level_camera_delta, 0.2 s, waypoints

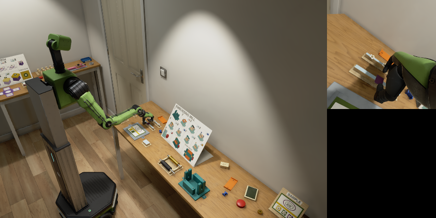R -154 1357 1791, 2 100 1, 80 -3 60, 21, tips 16 22 107, 17 73 108, 7 43 74, -10 40 66. Base. Camera 1390, -1 56 83, 100 2 0

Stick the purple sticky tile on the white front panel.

R502512500501500499501t500500500i500500500m500500500r500500500 B500500500
